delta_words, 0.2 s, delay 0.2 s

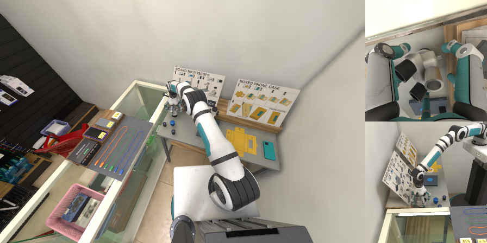R -74 832 722, 0 100 0, 100 0 8, 110, tips 0 -63 146, 60 -20 146, 37 51 146, -37 51 146, -60 -20 147. Base. Camera 927, 0 82 57, 100 0 0

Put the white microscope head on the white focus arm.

R right 0 close 15t500509500i492503500m495493500r503495500l508503500 B500500500
